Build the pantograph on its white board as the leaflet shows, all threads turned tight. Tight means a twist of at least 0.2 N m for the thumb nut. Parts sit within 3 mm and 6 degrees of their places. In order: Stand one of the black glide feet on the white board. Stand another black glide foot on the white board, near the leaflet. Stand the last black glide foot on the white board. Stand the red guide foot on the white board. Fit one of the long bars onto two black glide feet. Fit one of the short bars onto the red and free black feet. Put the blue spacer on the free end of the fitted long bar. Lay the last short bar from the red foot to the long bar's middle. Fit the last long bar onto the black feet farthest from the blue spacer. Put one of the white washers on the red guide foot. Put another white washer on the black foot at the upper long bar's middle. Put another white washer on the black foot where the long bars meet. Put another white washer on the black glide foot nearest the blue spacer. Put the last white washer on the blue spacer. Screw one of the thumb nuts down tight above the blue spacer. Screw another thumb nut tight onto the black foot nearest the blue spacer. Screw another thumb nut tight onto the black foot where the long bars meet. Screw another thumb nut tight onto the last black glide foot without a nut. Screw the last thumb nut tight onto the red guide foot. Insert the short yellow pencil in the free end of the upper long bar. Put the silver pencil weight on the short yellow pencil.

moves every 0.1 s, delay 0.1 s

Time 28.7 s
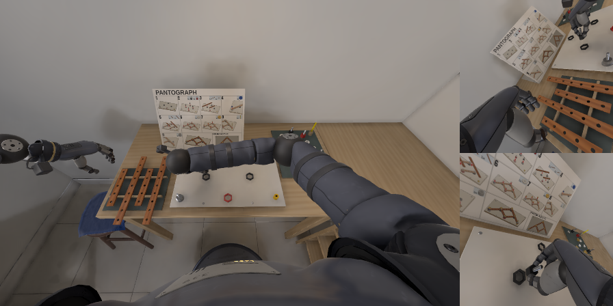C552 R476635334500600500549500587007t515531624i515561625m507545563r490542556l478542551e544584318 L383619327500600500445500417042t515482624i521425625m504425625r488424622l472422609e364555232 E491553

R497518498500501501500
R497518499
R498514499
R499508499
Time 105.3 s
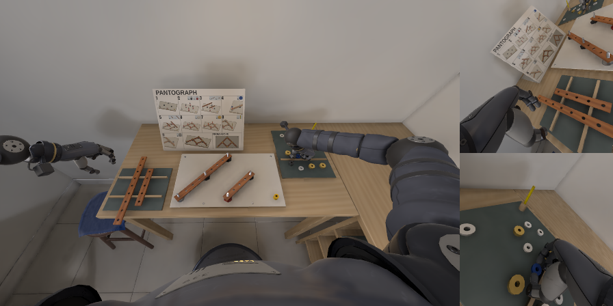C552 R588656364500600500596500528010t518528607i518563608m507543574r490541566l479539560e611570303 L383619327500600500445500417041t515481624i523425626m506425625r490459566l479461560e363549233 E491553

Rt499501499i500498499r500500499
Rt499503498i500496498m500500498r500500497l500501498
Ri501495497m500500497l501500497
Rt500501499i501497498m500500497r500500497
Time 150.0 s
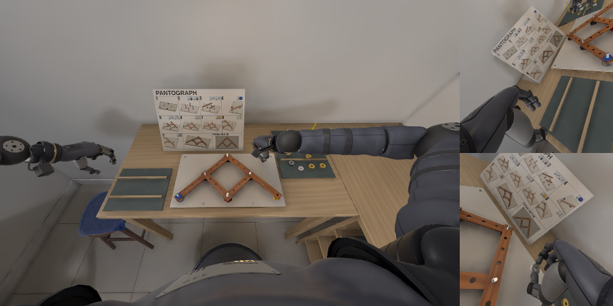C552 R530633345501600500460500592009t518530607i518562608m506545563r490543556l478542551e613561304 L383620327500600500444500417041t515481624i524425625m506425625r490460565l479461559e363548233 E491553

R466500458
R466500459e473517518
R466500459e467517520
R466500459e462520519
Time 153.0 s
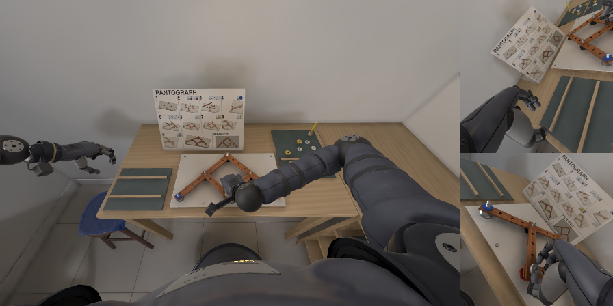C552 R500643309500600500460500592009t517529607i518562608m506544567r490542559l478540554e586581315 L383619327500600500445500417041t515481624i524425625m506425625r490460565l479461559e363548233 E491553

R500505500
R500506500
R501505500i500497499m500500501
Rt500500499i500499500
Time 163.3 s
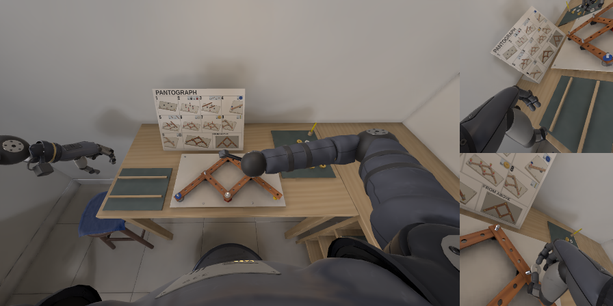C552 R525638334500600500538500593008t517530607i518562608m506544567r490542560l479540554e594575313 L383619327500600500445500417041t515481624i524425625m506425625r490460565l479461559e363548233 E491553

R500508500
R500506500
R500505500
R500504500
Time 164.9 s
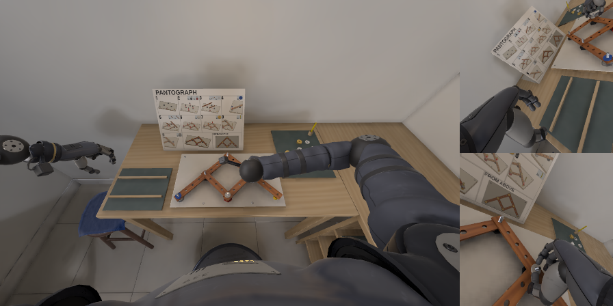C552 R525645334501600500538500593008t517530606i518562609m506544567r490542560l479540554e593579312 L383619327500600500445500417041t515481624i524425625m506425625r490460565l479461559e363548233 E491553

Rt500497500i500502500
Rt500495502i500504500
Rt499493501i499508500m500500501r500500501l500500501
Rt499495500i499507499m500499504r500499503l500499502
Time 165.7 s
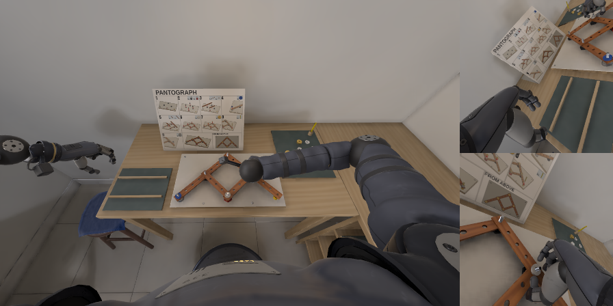C552 R525645334501600500538500593019t517523606i517571607m506544573r490540565l479538558e593579312 L383619327500600500445500417041t515481624i524425625m506425625r490460565l479461559e363548233 E491553

Rm500500501
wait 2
R500493499e500495502
R502485500t500499500i500501500e503490503
R511476505e513484499
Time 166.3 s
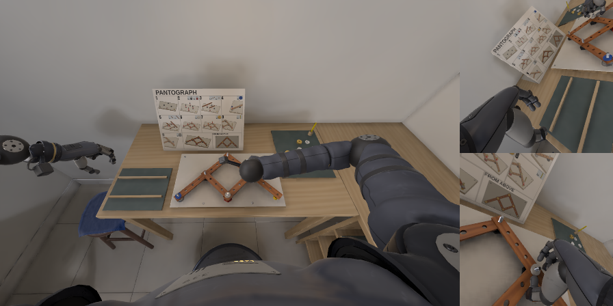C552 R525643334501600500538500593019t517523606i517571607m506543574r490540566l478539559e594577313 L383619327500600500445500417041t515481624i524425625m506425625r490460565l479461559e363548233 E491553

R522472511e524479494
R535480517e533478486
R544490521e538482478
R547496523e539483474
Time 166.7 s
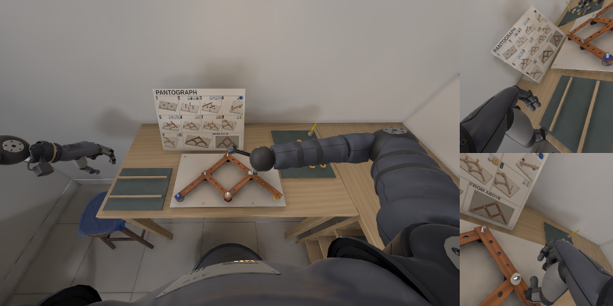C552 R536634340501600500538500593020t517522606i517572608m506543574r490540566l478539559e608568307 L383619327500600500444500417041t515481624i524425625m506425625r490460565l479461559e364548233 E491553

R548499523e533484474
R548500523e529485474
R547500523
R548500523
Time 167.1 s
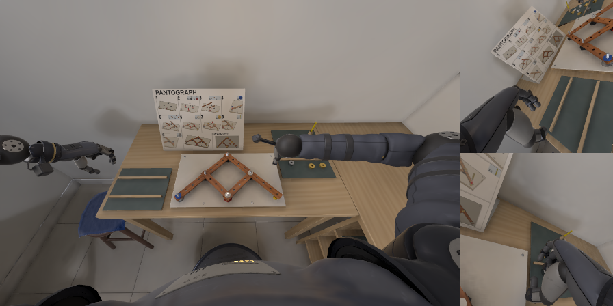C552 R558633351501600500538500593020t517522606i517572608m506543574r490540566l478539559e621561295 L383619327500600500445500417041t515481624i524425625m506425625r490460565l479461559e363548233 E491553

R548499523
R548500523
R547500523
R547500523e508492488
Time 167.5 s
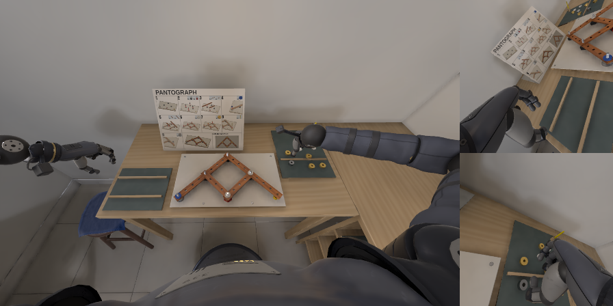C552 R579633361501600500538500593020t517522606i517572608m506543574r490540566l478539559e628558286 L383619327500600500445500417041t515481624i524425625m506425625r490460565l479461559e363548233 E491553

R547500523e506492491
R548500524
R547503523
R543513520
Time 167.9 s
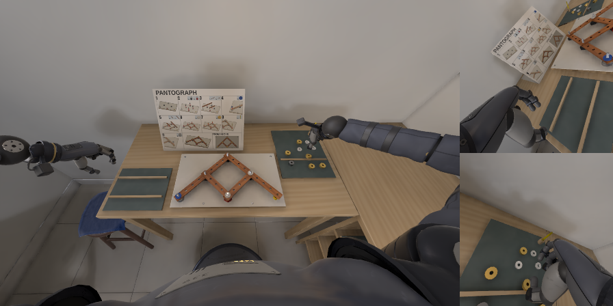C552 R600633372500600500538500593020t517522606i517572608m506544574r490540566l478539559e629556284 L383619327500600500444500417041t515481624i524425625m506425625r490460565l479461559e363548233 E491553

R535523517
R520525510
R507521504
R501514500
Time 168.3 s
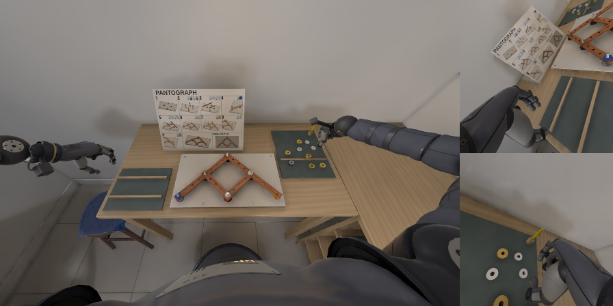C552 R612643378500600500538500593020t517522606i517572608m506544574r490540566l478539559e627560286 L383619327500600500445500417041t515481624i524425625m506425625r490460565l479461559e363548233 E491553

R499508499
hold
R500502500
R500501500
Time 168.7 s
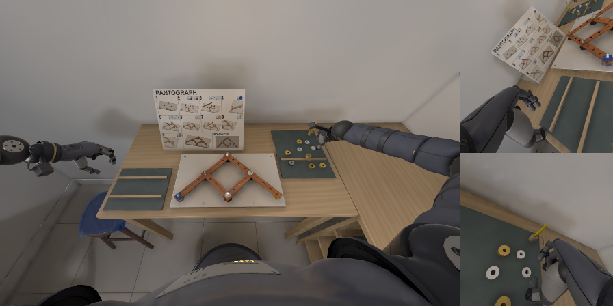C552 R613646378501600500538500593020t517522606i517572608m506544574r490540566l478539559e627561287 L383619327500600500445500417041t515481624i524425625m506425625r490460565l479461559e363548233 E491553

hold
hold
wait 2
R500510500
R499520500500500501500
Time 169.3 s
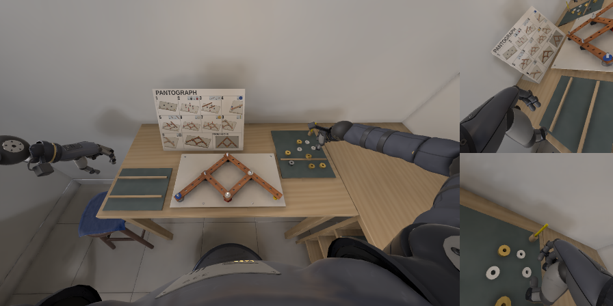C552 R613646378501600500538500593020t517522606i517572608m506544574r490540566l478539559e626561288 L383619327500600500445500417041t515481624i524425625m506425625r490460565l479461559e363548233 E491553

R499521500e494506508
R499517501
R500511500
R500506499
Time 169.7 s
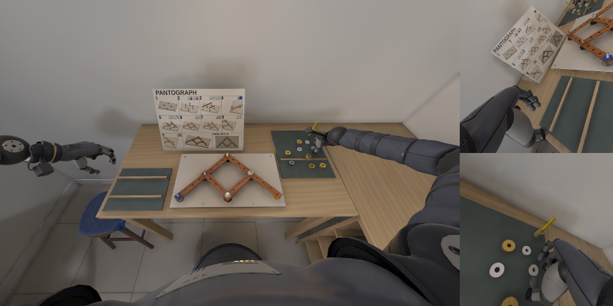C552 R612655378500600500538500593020t517522606i517572608m506544574r490540566l478539559e624564290 L383619327500600500444500417041t515481624i524425625m506425625r490460565l479461559e363548233 E491553

R500502500
hold
R500500500
Rt500504500i500496500
Rt501505500i501495500
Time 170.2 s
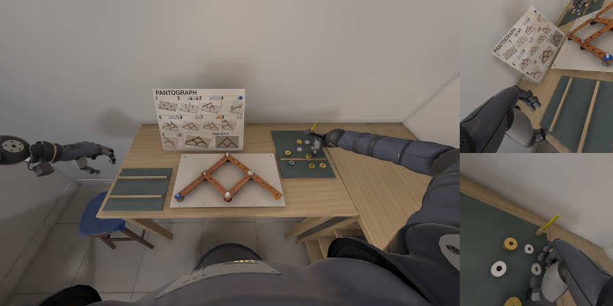C552 R612656378500600500538500593020t517522606i517572607m506544574r490540566l478539559e624564290 L383619327500600500445500417041t515481624i524425625m506425625r490460565l479461559e363548233 E491553

hold
Ri501495500
Ri500495500
Rt500501500i500495500
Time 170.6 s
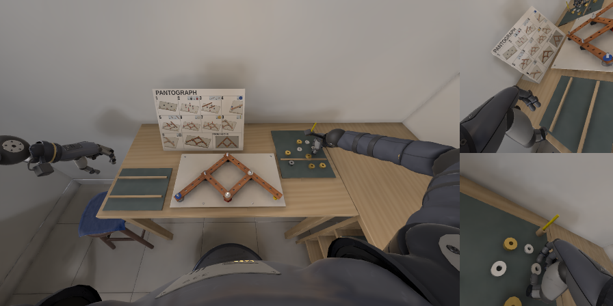C552 R612656378500600500538500593012t517527606i518565608m506544574r490540566l478539559e624564290 L383619327500600500445500417041t515481624i524425625m506425625r490460565l479461559e363548233 E491553

Rt500503500i500495500
Rt500504500i501495500
Rt500501500i500499500
Rt500502499i500498499m500500499r500500499l501501500
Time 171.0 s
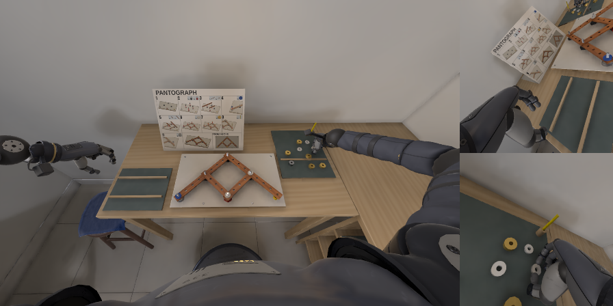C552 R612656378500600500538500593008t517529607i518561608m506543574r490540566l478539559e624564290 L383619327500600500445500417041t515481624i524425625m506425625r490460565l479461559e363548233 E491553

Rt501504497i501496497m500500497r500500497l501501498
Rt501505497i501495497
Rt500506497i501493497m500500497r500500497l501500497
Rt500505498m500500497r500500497
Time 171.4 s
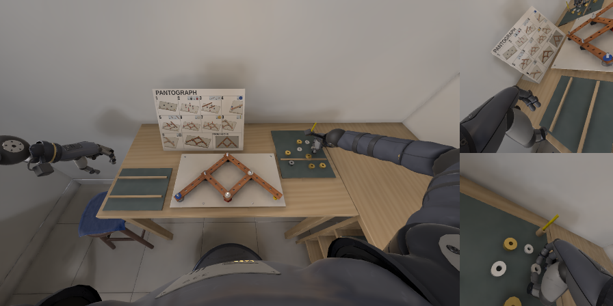C552 R612656378500600500538500593008t518530607i518562608m506544571r490540563l479539557e624564290 L383619327500600500445500417041t515481624i524425625m506425625r490460565l479461559e363548233 E491553

Rm500500497l501500498
Rm500500497r500500497l500500498
hold
R500500500m500500497r500500497l500500498
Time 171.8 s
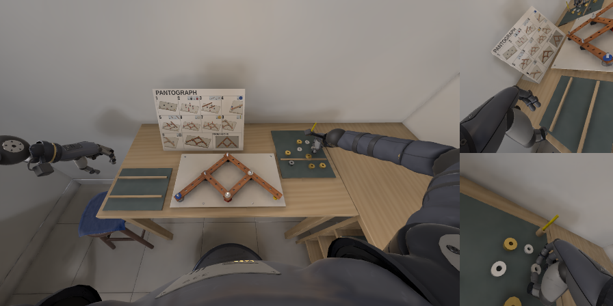C552 R612656378500600500538500593008t518530607i518562608m506544567r490540560l479539554e624564290 L383619327500600500445500417041t515481624i524425625m506425625r490460565l479461559e363548233 E491553

R500496500
R500490500m500500497r500501498l500501498
R500480500
R499471500
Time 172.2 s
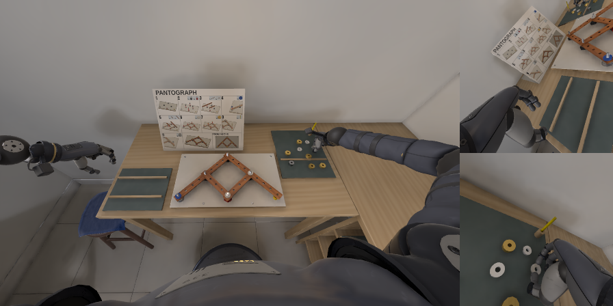C552 R612651378500600500538500593008t518530607i518562608m506544564r490541558l479540552e625562289 L383619327500600500445500417041t515481624i524425625m506425625r490460565l479461559e363548233 E491553

R491461499m500501499r500501499l500501499
R481458496
R467468494
R456482492500500500500t500505497m500501499r499501499l500501499
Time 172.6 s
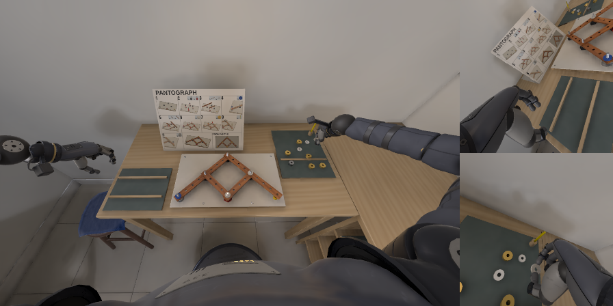C552 R604635376500600500538500593008t518530607i518562608m506545563r490542557l478541551e628557286 L383619327500600500444500417041t515481624i524425625m506425625r490460565l479461559e363548233 E491553

R449492492e493499512
R448498492e488501519
R448500492
R448500491
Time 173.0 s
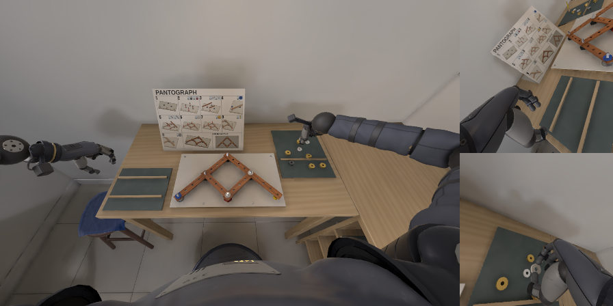C552 R581633372500600501538499593008t518530607i518562608m506545562r490542556l478542551e624558292 L383619327500600500445500417041t515481624i524425625m506425625r490460565l479461559e363548233 E491553

R448500491
R448501491
R448500492e476505525
R448500491e472505526
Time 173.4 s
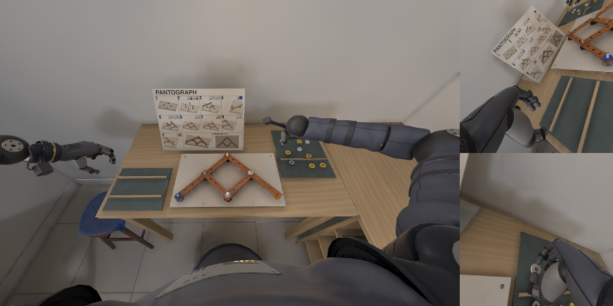C552 R558633368500600500538500593008t518530607i518562608m506545562r490542556l478542551e614562303 L383619327500600500445500417041t515481624i524425625m506425625r490460565l479461559e363548233 E491553

R448499492e468507526
R448500491e466510524
R448500491e464509523
R448500491e463508521
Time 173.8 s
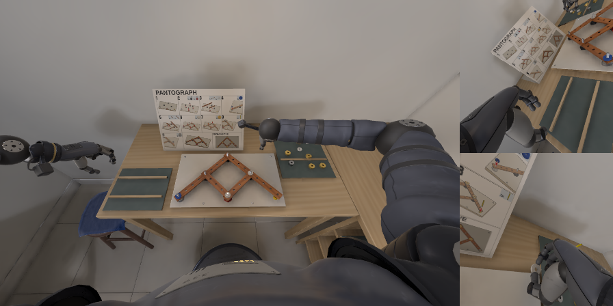C552 R535633364500600500538500593008t518530607i518562608m506545562r490542556l478542551e599565314 L383619327500600500445500417041t515481624i524425625m506425625r490460565l479461559e363548233 E491553

R448499492e460509519
R448500491e457508517
R450501491e457508514
R453501492e458507511
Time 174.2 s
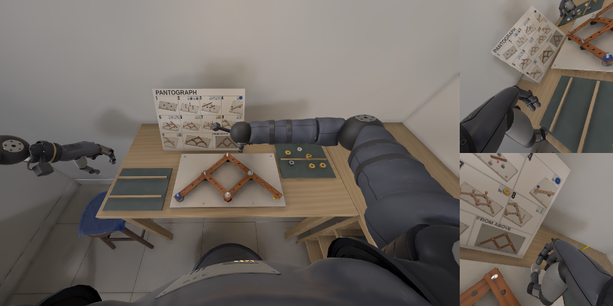C552 R512633361500600500538500593008t518530607i518562608m506545562r490542556l478542551e580569321 L383619327500600500445500417041t515481624i524425625m506425625r490460565l479461559e363548233 E491553

R464502493e466505507
R476503495
R488505498
R496504500
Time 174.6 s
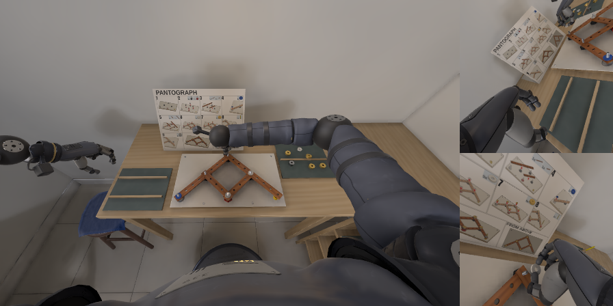C552 R500634358500600500538500593008t518530607i518562608m506545562r490542556l478542551e569571323 L383619327500600500445500417041t515481624i524425625m506425625r490460565l479461559e364548233 E491553

R500503500
hold
hold
hold
hold
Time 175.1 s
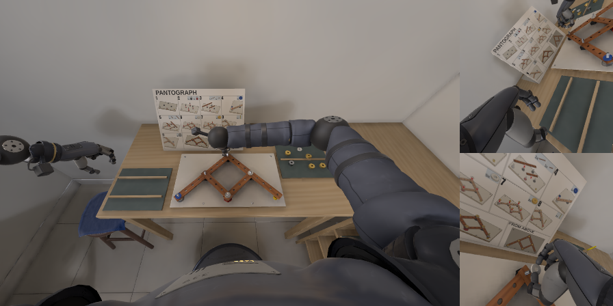C552 R500635358500600500538500593008t518530607i518562608m506545562r490542556l478542551e569572323 L383619327500600500444500417041t515481624i524425625m506425625r490460565l479461559e363548233 E491553

hold
R500500500
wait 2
R501507500
R501513501
R501513501
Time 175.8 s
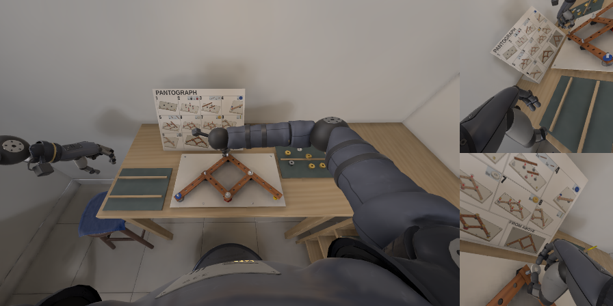C552 R500638359500600500538500593008t518530607i518562608m506545562r490542556l478542551e569573322 L383619327500600500444500417041t515481624i524425625m506425625r490460565l479461559e363548233 E491553

R500509500
R500506500
R500505500
R500504500
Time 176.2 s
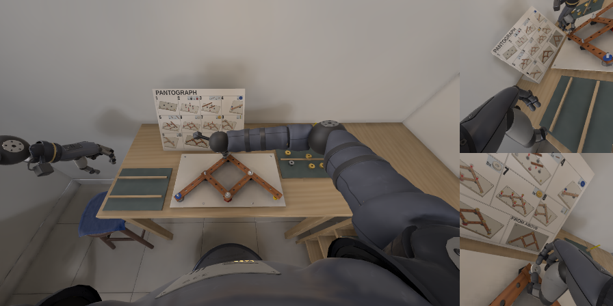C552 R500641359500600500538500593008t518530607i518562608m506545562r490542556l478542551e568575322 L383619327500600500444500417041t515481624i524425625m506425625r490460565l479461559e363548233 E491553

R500505499
R500506499
R500507500
hold
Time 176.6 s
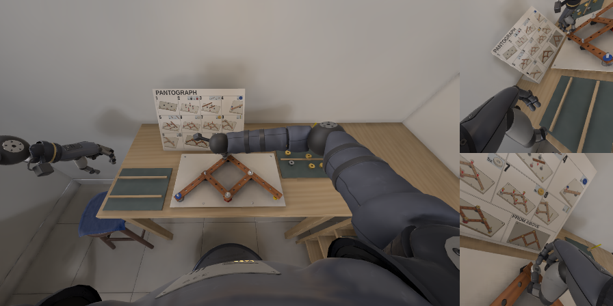C552 R500643359500600500538500593008t518531606i518561608m506545562r490542556l478542551e568576321 L383619327500600500445500417041t515481624i524425625m506425625r490460565l479461559e363548233 E491553

hold
hold
hold
R501502500
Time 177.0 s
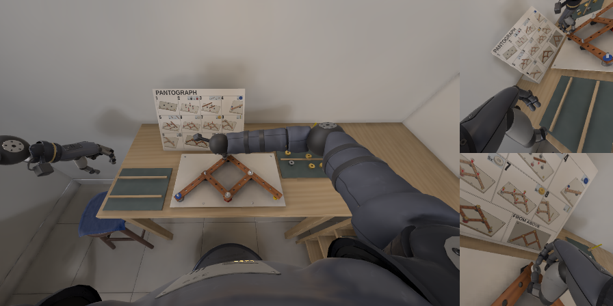C552 R500643359500600500538500593008t518531606i518562608m506545562r490542556l478542551e568576322 L383619327500600500445500417041t515481624i524425625m506425625r490460565l479461559e363548233 E491553

R501505500
R500506500
R500505500t500503499i501495498r500501500
Rt500501499i500498499r500501500
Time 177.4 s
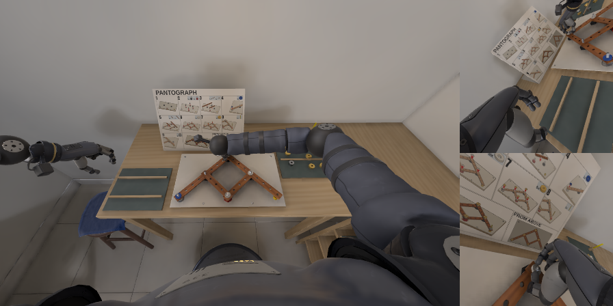C552 R500645359500600500538500593007t518531606i518561608m506545562r490542556l478542551e568577321 L383619327500600500445500417041t515481624i524425625m506425625r490460565l479461559e363548233 E491553

Rt500499500i500501500r500499500
Rt500497501i500502500r500499500
R501502500t500495502i500504500
Rt499495500i499505500 L500500500
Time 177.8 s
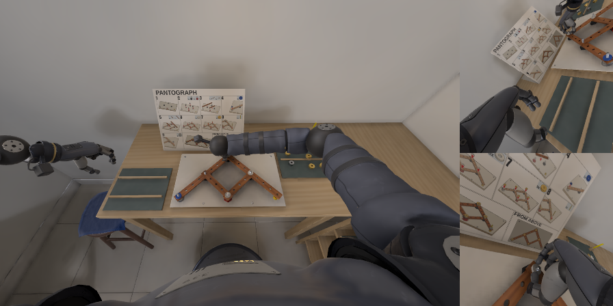C552 R500645359500600500538500593011t518528607i518564608m506545562r490542556l478542551e568577321 L383619327500600500445500417041t515481624i524425625m506425625r490460565l479461559e363548233 E491553

Rt499494500i499508500m500499505r500500503l500498504
Rt499497499m500498507r500499504l500499503
Ri500503500m500499508r500499507l501498506
Rm500499507l501499502
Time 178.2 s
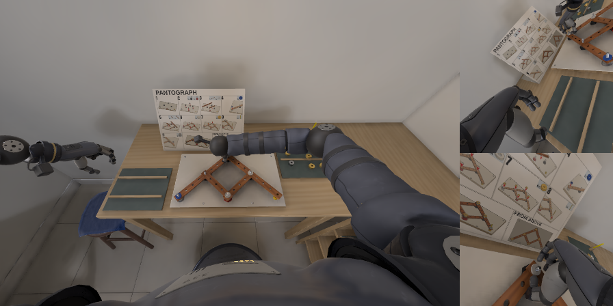C552 R500646359500600500538500593019t517523606i517571608m506544569r490541560l478540554e568577321 L383619327500600500444500417041t515481624i524425625m506425625r490460565l479461559e363548233 E491553

Ri500500499m500500505r500499504l500500502
Rr500500502l500500502
Rr500500502
Rr500500502
Rl501500502
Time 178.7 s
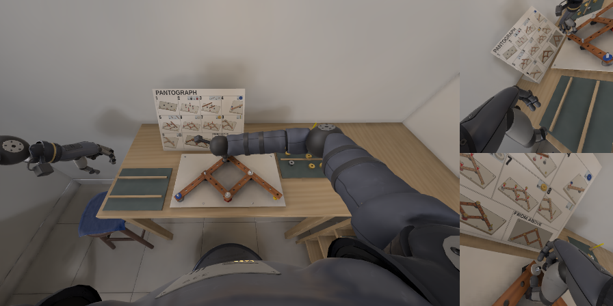C552 R500646359500600500538500593019t517523606i517571607m506544574r490540566l478540558e568577321 L383619327500600500445500417041t515481624i524425625m506425625r490460565l479461559e363548233 E491553

R500499500
R500493500
R502485500t500499500i500501500l500499501e504490503
R512476503500499500500e514482504
R523471506
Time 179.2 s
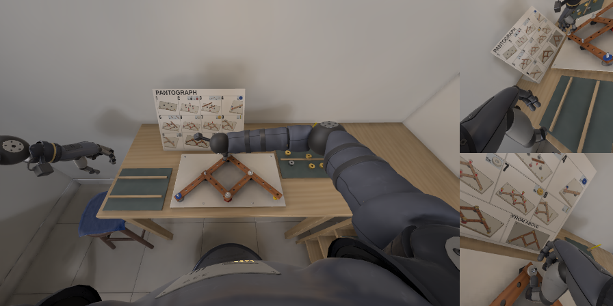C552 R502639359500600501537500593020t517523606i517572607m506544574r490540566l479539560e571573322 L383619327500600500445500417041t515481624i524425625m506425625r490460565l479461559e364548233 E491553

R537479510500498500500
R548490513500497500500
R552496514499497500500e546489486
R552499514499497500500e543488484
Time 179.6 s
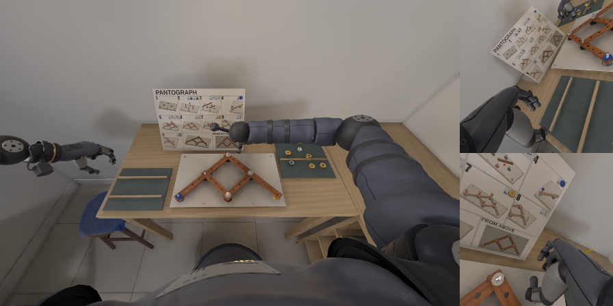C552 R521633365500600500534500594020t517522606i517572607m506544574r490540566l478539560e589567318 L383619327500600500444500417041t515481624i524425625m506425625r490460565l479461559e363548233 E491553

R552500513500497500500e541490481
R552500514e537491480
R552500514500498500500e535492478
R552500514500497500500e532493477
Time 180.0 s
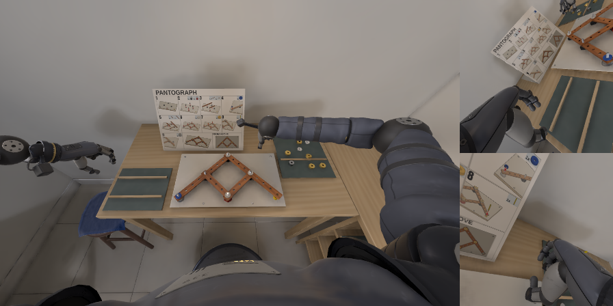C552 R544633371500600500530500595020t517522606i517572607m506544574r490540566l478539560e606563310 L383619327500600500445500417041t515481624i524425625m506425625r490460565l479461559e363548233 E491553

R552500514500497500500e529492477
R552500514500497500500e526490478
R552500513500497500500
R552500514500497500500
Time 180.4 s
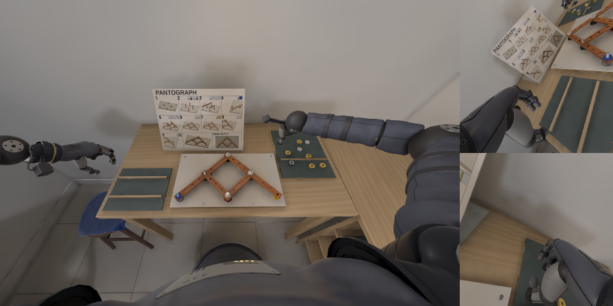C552 R568633377500600500525500597020t517522606i517572607m506544574r490540566l478539560e617559300 L383619327500600500445500417041t515481624i524425625m506425625r490460565l479461559e363548233 E491553

R552499514501498500500
R552500514501498500500
R551501514500497500500
R551503513500497500500e507495491
